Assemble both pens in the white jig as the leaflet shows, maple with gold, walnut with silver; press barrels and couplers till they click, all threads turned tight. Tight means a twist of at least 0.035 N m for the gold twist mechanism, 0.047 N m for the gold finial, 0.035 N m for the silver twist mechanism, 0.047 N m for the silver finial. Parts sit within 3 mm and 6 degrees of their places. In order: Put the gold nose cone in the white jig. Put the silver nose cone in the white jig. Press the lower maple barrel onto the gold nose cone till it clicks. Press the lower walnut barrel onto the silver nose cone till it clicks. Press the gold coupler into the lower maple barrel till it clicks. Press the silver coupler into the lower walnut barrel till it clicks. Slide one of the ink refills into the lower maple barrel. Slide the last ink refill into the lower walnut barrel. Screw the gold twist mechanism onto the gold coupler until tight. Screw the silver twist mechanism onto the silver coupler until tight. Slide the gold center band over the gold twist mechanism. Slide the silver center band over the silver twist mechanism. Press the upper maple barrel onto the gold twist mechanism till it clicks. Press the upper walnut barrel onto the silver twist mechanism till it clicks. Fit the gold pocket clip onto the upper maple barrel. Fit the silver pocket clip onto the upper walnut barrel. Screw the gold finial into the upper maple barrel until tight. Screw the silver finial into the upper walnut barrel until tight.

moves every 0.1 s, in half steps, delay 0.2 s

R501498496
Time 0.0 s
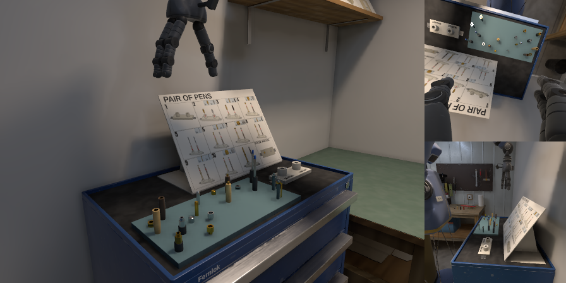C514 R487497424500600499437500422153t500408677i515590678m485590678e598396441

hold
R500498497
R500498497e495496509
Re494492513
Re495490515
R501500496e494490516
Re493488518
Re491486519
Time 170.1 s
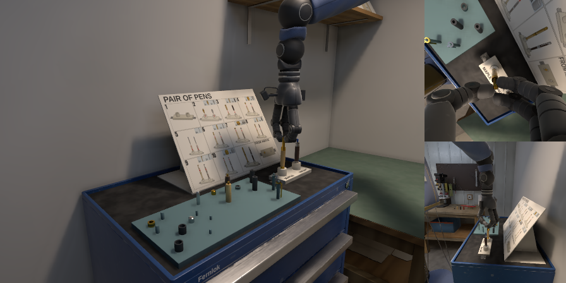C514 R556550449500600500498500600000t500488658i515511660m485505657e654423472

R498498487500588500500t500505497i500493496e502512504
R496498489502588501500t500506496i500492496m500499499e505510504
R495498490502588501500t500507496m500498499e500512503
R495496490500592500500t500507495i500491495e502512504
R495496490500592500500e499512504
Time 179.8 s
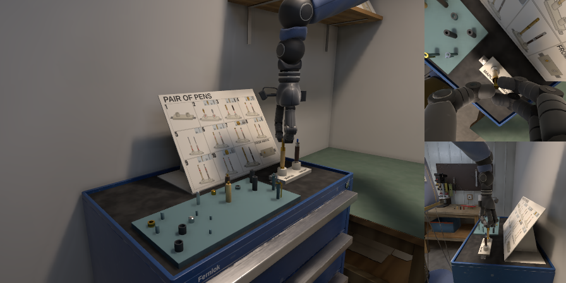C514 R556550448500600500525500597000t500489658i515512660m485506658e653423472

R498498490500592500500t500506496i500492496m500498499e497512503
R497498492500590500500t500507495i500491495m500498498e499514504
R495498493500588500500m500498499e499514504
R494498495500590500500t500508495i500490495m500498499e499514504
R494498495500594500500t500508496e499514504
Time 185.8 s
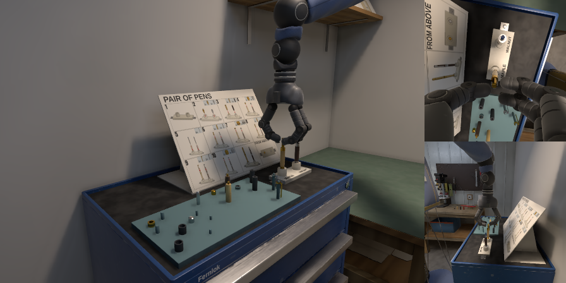C514 R552550446500600500585500447013t500482659i515517660m485516660e649421471

R507496495500408500500e507496498
R505496497500418500500e513520506
R505498497500432500500
R504498498500460500500
R500496497502484501500
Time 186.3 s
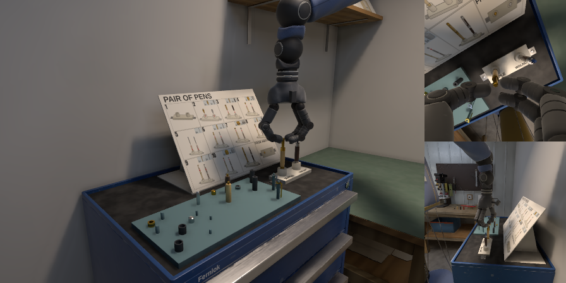C514 R554550446500600500596500529013t500482659i515517660m485516660e651422471

hold
R501498496
hold
hold
R500498497
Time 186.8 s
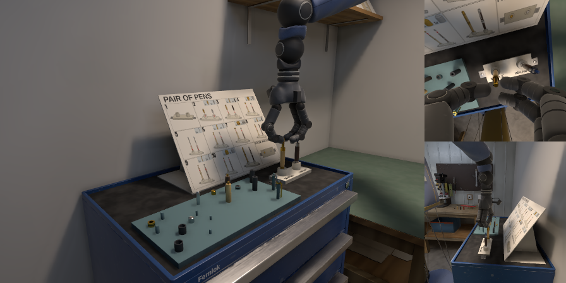C514 R554550446500600500591500541013t500482659i515517660m485516660e652422471

R498500499t500505500i500496500m500496500
Rt500506500i500495500m500495500
hold
Rt500504500i500495500m500495500
Rt500504500i500495500m500495500
Rt500499500i500500501m500495500
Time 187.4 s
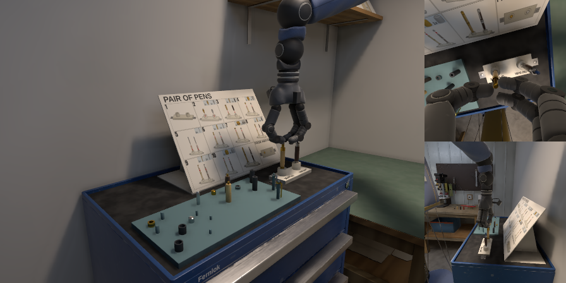C514 R554551446500600500591500540003t500487659i515513660m485512660e651422472

Rt500501498i500498498m500499499
Rt500507495i500494496m500497497
Rt500512492i500490494m500493495
Rt500513492i500489494m500492495
Rt500513492i500487494m500493497
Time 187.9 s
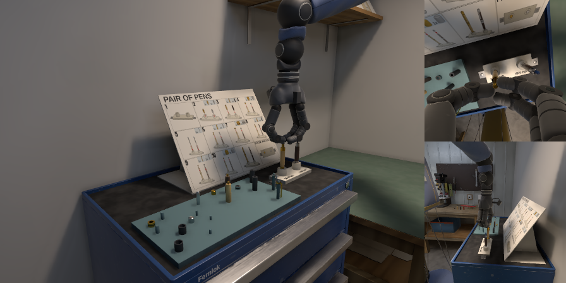C514 R554551446500600500591500540000t500488658i515511660m485508659e651422471

R501498496t500513492i500486493
R500500497i500485493
R500502497m500496498
Rt500513491i500484492
hold
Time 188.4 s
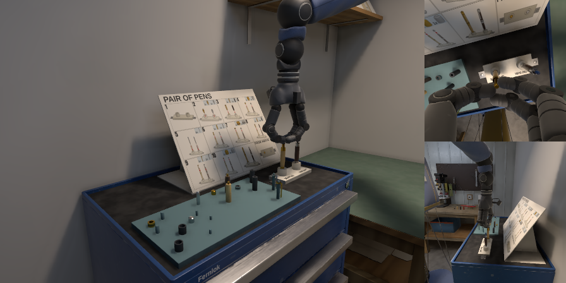C514 R554551446499600500591500540000t500490658i515513660m485502656e651422472

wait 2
R500502497498516499500
R498502496498532499500
R497502495500546500500
R495502496500558500500
R496502499500564500500
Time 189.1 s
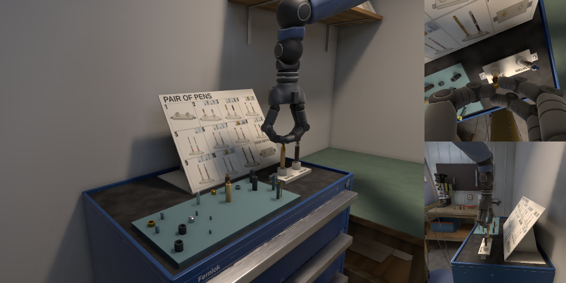C514 R554551446500600500598500520000t500490658i515513660m485502656e651424472

R496502499500564500500e497512503
R497502497500564500500
R497502497500564500500
R496502499500564500500e500512503
R496502499500564500500
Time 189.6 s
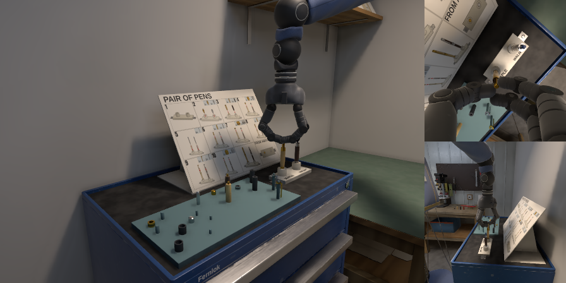C514 R553551446500600500592500461000t500490658i515513660m485502656e650426473

R497502500500564500500
R497502500502564501500e505512504
R499502502502564501500
R500502500500564500500
R500502500500566500500e505516504
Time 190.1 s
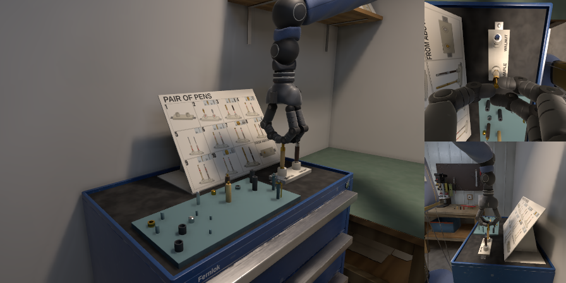C514 R552551447500600500553500415000t500490658i515513660m485502656e650428473

R499502502500564500500
R500502503502564501500e510512504
R502502501502564501500
R502502501500564500500e512514505
R503502503500564500500
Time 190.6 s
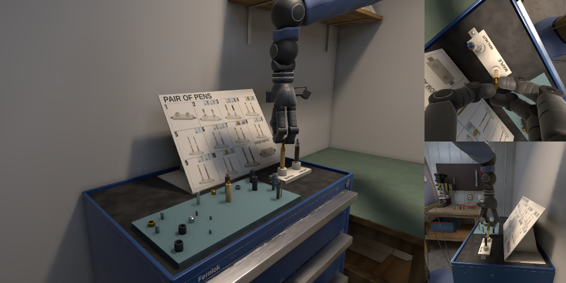C514 R552551448500600500501500400000t500490658i515513660m485502656e650429474

R503502503502564501500e513510503
R503502503502564501500
R504502501500564500500
R503502500500564500500e510514504
R503502500502564501500
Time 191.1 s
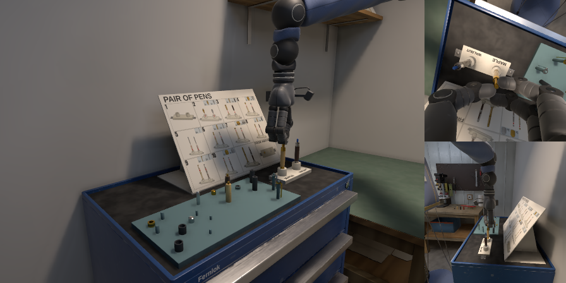C514 R552551449500600500438500421000t500490658i515513660m485502656e652432474

R506502500502564501500e511512502
R506502500500564500500t500513492i500484491
R506502500500562500500
R504502498502552501500e507508501
R504502498503538500500
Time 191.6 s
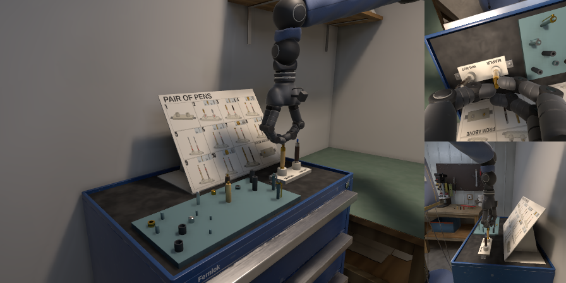C514 R553551450500600499406500465000t500490658i515513660m485502656e653434474

R503502497501522498500
hold
hold
hold
R498500499t500510494i500487493m500497498
